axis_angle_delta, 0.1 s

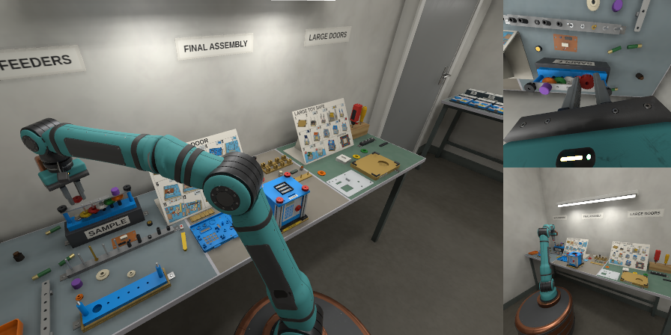R 744 359 225, 0 0 -100, -9 100 0, 24. Base. Camera -91 412 771, 57 -60 -56, -72 -69 1

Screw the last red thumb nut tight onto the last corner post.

position: -3.3 -5.2 0.1; rotation: 0.00 0.00 1.00 12.0; gripper: 0.0
base: 0.0 0.0 0.0
